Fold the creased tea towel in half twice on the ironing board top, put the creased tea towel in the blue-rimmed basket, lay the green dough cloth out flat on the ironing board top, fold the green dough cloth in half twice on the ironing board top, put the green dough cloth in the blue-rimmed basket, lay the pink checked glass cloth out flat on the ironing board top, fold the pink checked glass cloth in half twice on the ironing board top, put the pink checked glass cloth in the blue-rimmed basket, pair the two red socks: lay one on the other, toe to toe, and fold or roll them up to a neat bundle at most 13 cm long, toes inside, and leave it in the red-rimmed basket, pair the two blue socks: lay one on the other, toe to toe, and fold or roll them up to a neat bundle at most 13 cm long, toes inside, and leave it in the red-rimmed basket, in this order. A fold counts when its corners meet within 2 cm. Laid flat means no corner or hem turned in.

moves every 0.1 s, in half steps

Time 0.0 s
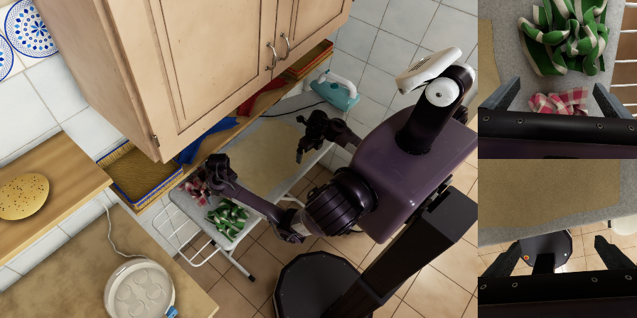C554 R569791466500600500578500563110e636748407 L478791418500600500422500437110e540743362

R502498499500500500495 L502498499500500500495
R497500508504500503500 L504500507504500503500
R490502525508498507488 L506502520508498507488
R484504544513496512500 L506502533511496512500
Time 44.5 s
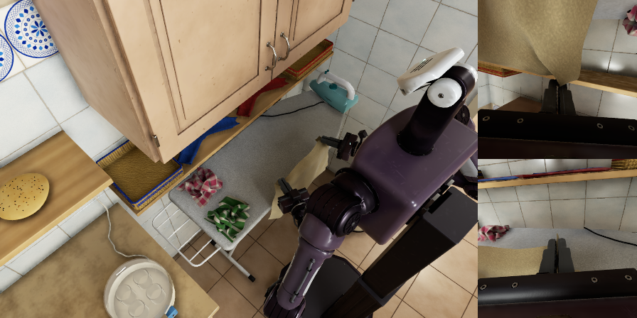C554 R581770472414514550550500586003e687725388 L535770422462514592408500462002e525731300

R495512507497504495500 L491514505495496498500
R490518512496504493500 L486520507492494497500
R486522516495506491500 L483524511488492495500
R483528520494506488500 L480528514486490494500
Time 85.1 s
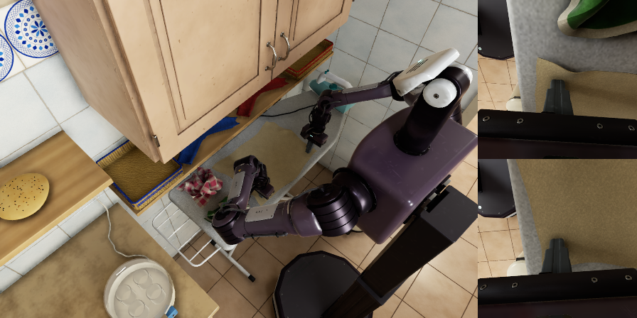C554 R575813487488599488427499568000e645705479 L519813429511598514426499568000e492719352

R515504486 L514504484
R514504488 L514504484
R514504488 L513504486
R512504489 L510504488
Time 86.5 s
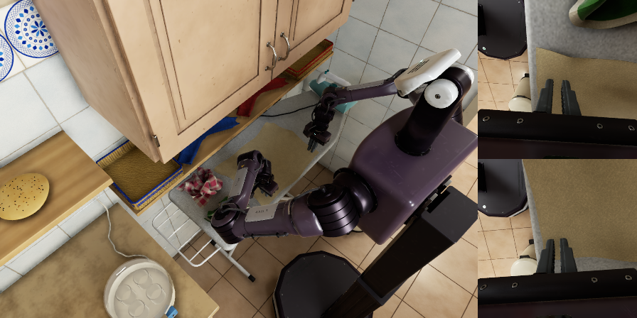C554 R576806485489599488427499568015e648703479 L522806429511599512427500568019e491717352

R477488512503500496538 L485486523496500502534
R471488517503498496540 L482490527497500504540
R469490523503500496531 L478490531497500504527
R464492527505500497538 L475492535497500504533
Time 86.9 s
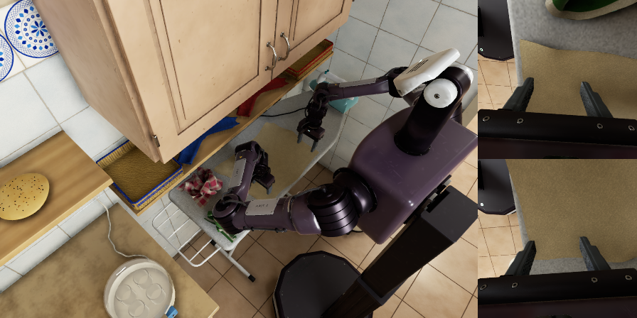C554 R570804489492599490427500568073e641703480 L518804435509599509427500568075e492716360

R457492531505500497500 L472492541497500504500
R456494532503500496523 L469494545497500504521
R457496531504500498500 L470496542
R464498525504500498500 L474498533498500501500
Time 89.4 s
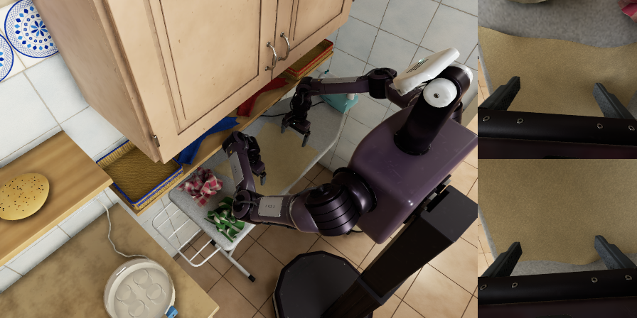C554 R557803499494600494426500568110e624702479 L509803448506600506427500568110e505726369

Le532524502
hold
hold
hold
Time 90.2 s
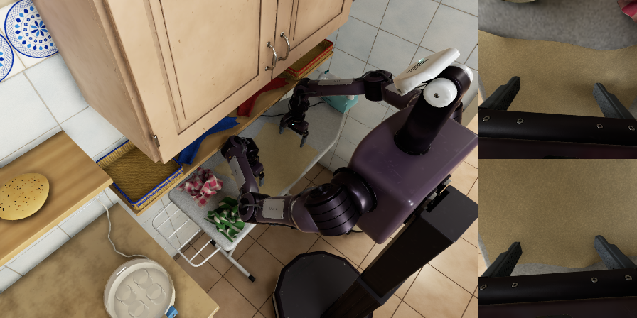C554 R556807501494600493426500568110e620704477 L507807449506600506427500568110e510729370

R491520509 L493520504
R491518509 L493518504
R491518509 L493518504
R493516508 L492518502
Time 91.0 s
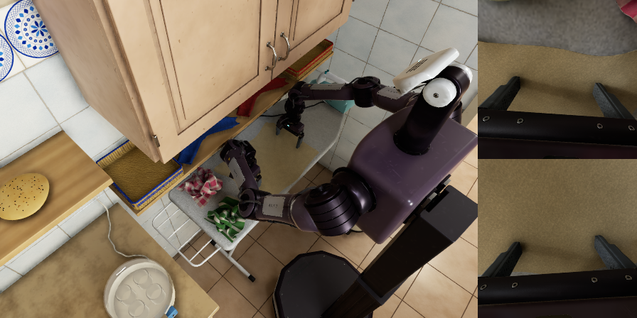C554 R553813504494600494426500568110e610706472 L505813451506600506427500568110e510728372

hold
hold
R503496496
R504494494 L503496496
hold
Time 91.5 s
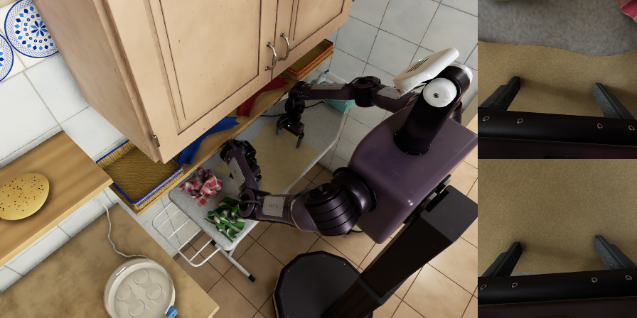C554 R553813504494600494426500568110e611706473 L505813451506600506427500568110e510728372

hold
hold
hold
R503500496 L501500497
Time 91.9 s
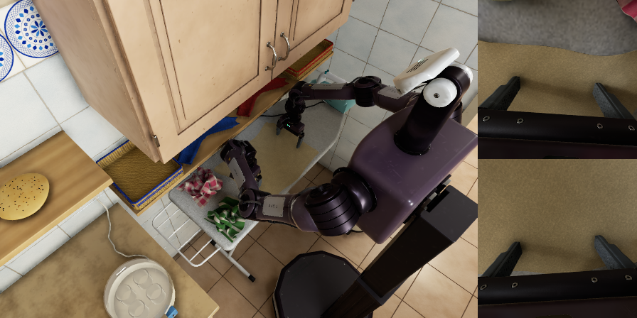C554 R553813504494600494426500568110e611706473 L505813451506600506427500568110e510728372

R503504496
R502504495 L501500497
R504506494 L501502497
L502502499
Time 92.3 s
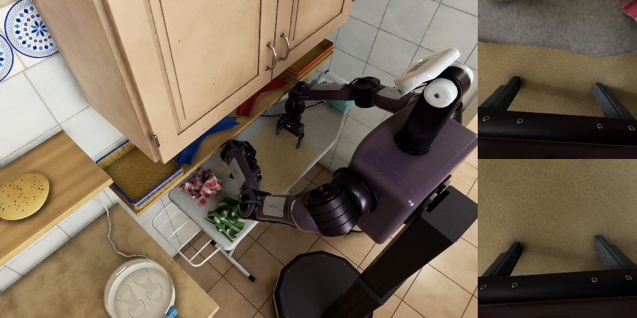C554 R553813504494600494426500568110e610707472 L505813451506600507427500568110e510728372

hold
hold
R502504495500500500490 L502502499500500500490
R502506495500500500490 L502502499500500500490
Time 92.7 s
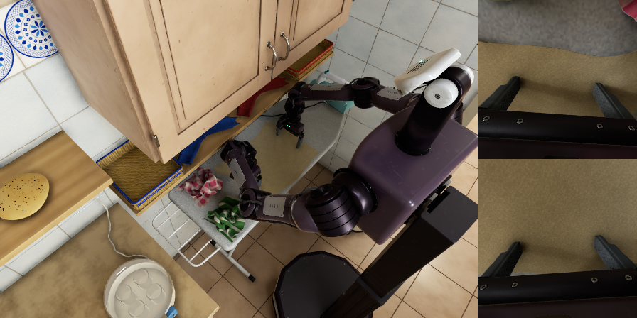C554 R553813504495600494427500568110e609707472 L505813451506600506427500568110e510728372

R502506495501500502490 L502502499500500500490
hold
R503504496 L501504497
R504504495498500501495 L503504496500500500497
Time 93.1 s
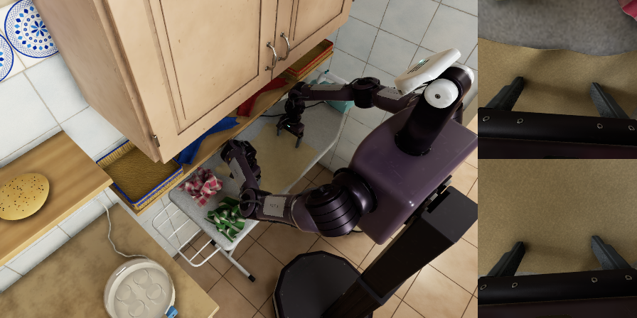C554 R553813504494600494427500568100e610707472 L505813451506600506427500568100e510728372

hold
R503506496
hold
hold
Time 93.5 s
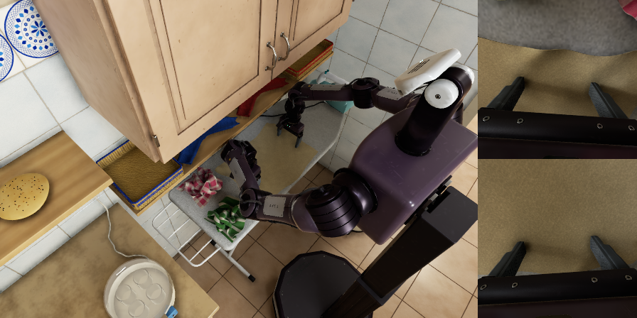C554 R553813504494600493427500568097e609707472 L505813451506600506427500568097e510728372

R504504495500500500490 L501504497500500500490
R504504495500500500490 L501504497500500500490
R504504495500500500497 L501504497500500500497
R504506495
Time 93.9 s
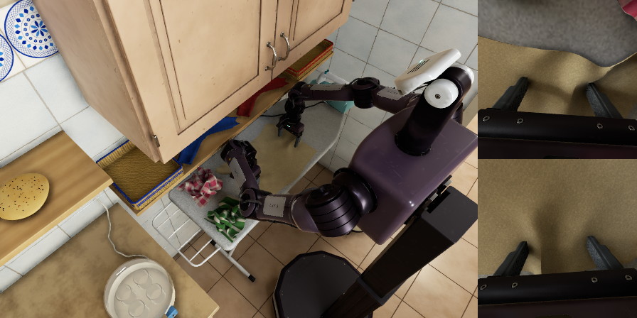C554 R553813504494600494427500568088e609707472 L505813451506600506427500568088e510728372

hold
L501502497
R504504495
L501504497
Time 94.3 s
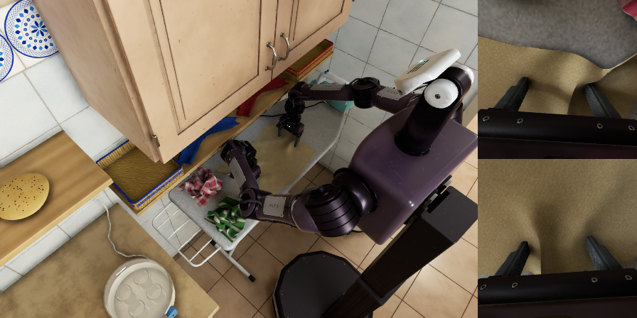C554 R553813504494600494427500568085e609707472 L505813451506600506427500568085e510728372

R504506495500500500490 L501504497500500500490
R504506495500500500490 L501504497500500500490
R504506495500500500497 L503504496500500500497
hold
R503504496
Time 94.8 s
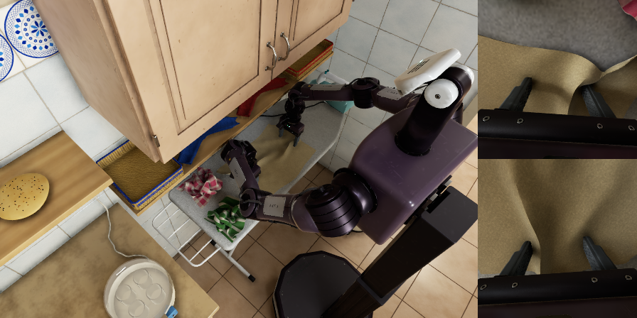C554 R553813504494600494427500568076e609707472 L505813451506600506427500568075e510728372

hold
R504506495501500502497 L501504497
hold
hold
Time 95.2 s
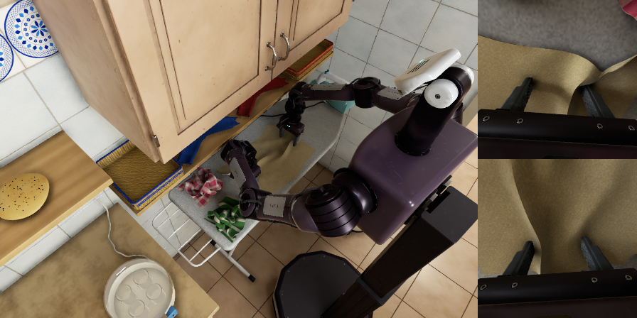C554 R553813504494600494427500568070e610707472 L505813451506600506427500568073e510728372

hold
R503504496500500500490 L501504497500500500490
L501504497500500500490
R503506496 L501504497500500500490
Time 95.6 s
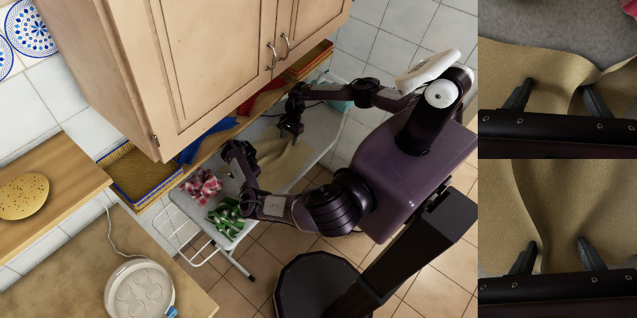C554 R553813504494600494427500568060e610707472 L505813451506600506427500568073e510728373

hold
hold
L501504497500500500497
R503504496
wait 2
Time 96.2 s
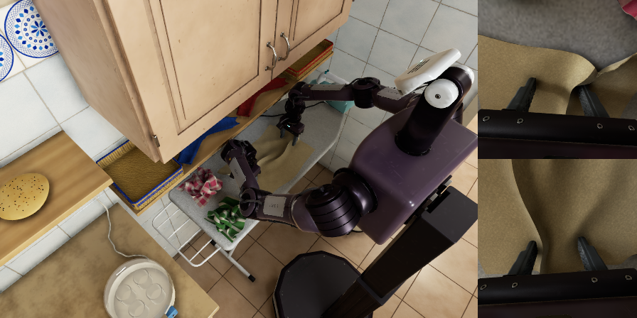C554 R553813504494600494427500568060e610707472 L505813451506600506427500568063e510728373

R503506496
hold
hold
R503504496
hold
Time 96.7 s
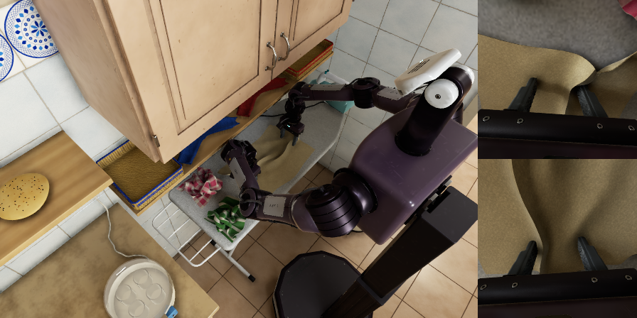C554 R553813504494600494427500568060e610707472 L505813451506600506427500568060e510728373

R503506496500500500490 L501506497500500500490
R503506496500500500490 L501504497500500500490
R503504496501498502490 L502504495500500500497
hold
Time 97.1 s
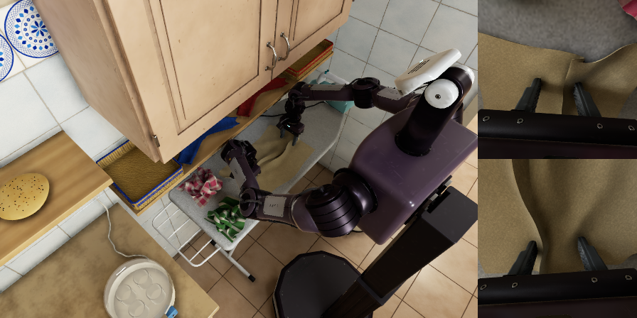C554 R553813504494600494426500568055e610707472 L505813451506600506427500568048e510728372

R503506496500500500492 L501504497500500500497
hold
L501506497
R503504496
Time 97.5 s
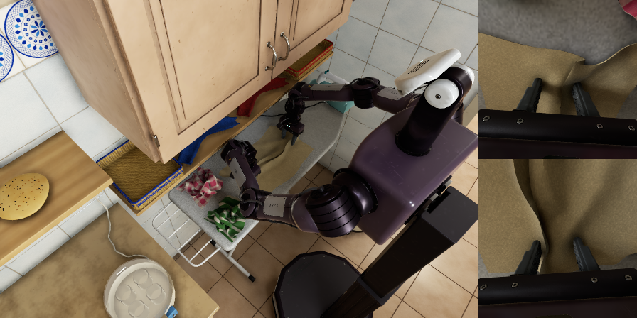C554 R553813504494600494426500568047e609707472 L505813451506600506427500568046e510728373

L501504497
R503506496
R503506496500500500490 L500504496500500500490
R503506496500500500490
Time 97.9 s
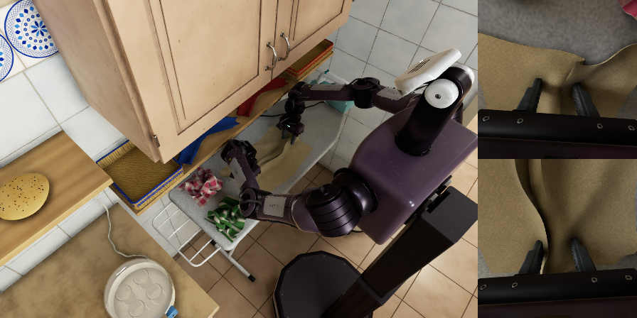C554 R553813504495600494426500568038e609707472 L505813451506600506427500568045e510728373

R503504496501500502497
hold
hold
R503506496500500500500 L501506497500500500497
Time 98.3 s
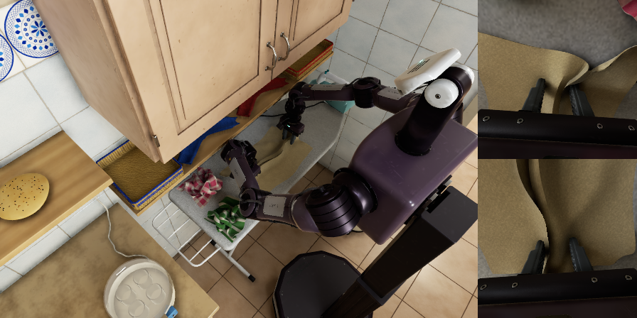C554 R553813504494600494426500568035e610707472 L505813451506600506427500568036e510728372

hold
hold
R503504496500500500490 L501504497500500500490
R503504496500500500490
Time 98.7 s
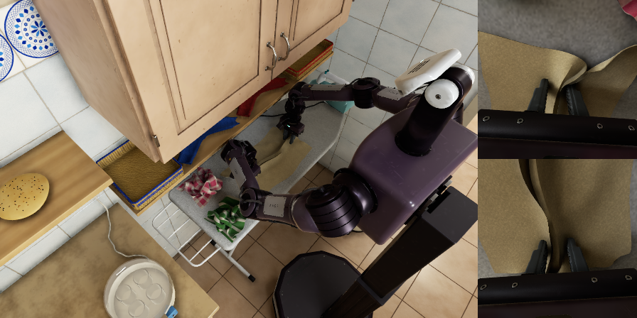C554 R553813504495600494426500568026e610707472 L505813451506600506427500568024e510728373

R502506499501500502497 L501506497500500500497
hold
R503504496 L503504496
R503504496500500500500
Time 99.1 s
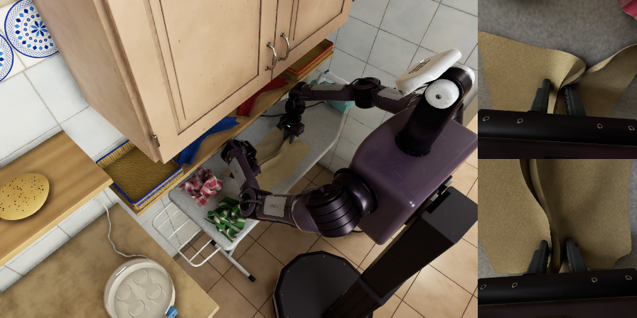C554 R553813504494600494426500568025e610707472 L505813451506600506427500568021e510728373

hold
R502506499 L500506496
R502504499500500500490 L501506497502500499490
R502504499500500500490
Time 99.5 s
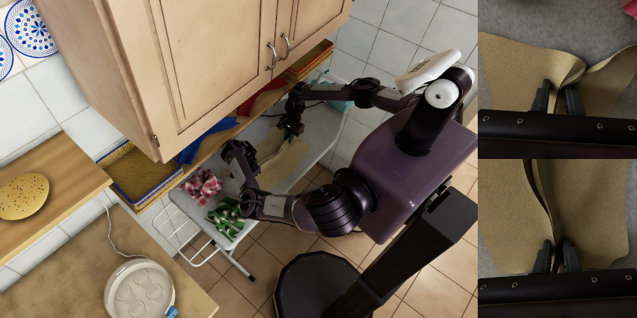C554 R553813504494600494427500568013e609707472 L505813451506600507427500568021e510728372

R503504496501500502497
R503506496
L500504496498500501497
hold
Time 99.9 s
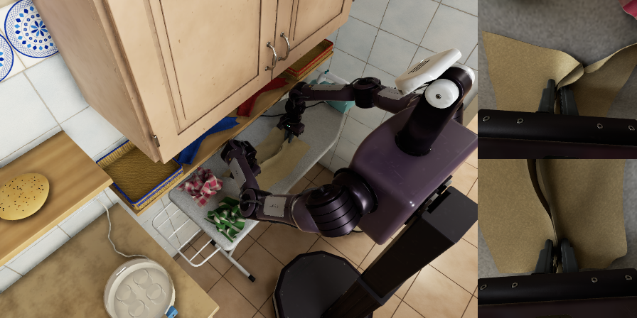C554 R553813504494600494427500568011e610707472 L505813451506600506427500568007e510728372

R501504497500500500497 L501506497500500500503
hold
R503504496500500500495 L500504496500500500495
hold
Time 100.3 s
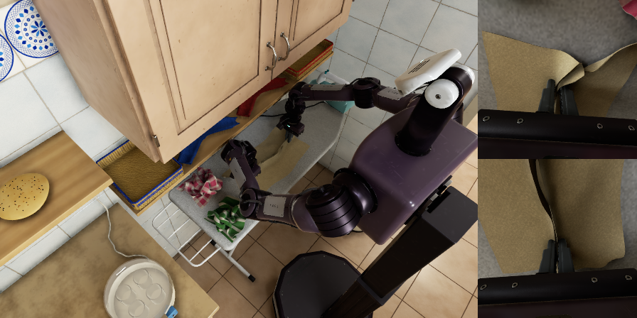C554 R553813504494600494427500568003e610707472 L505813451506600506427500568009e510728372

L501506497500500500495
L501506497500500500495
L500504496500500500495
R501506497 L502504495
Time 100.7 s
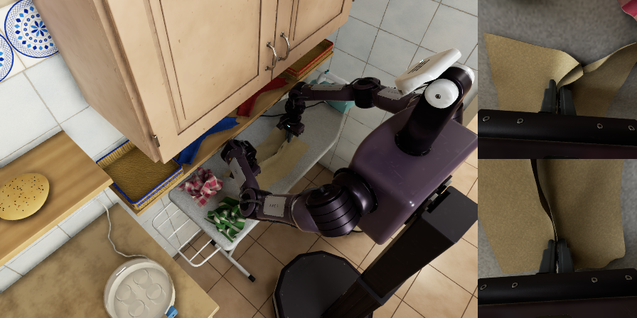C554 R553813504494600494427500568003e610707472 L505813451506600506427500568003e510728372

L502506495
hold
R503504496
hold
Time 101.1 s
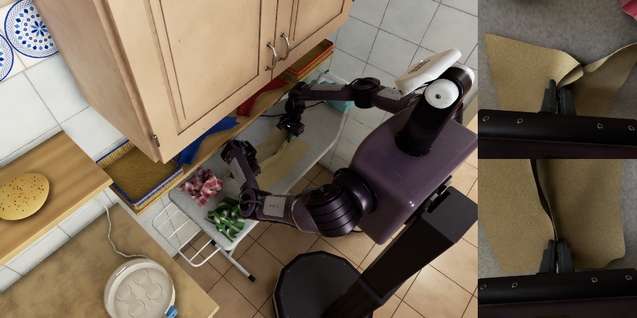C554 R553813504494600494427500568003e610707472 L505813451506600507427500568003e510728372

hold
hold
hold
R503496496 L502498495
R504486495 L504486494
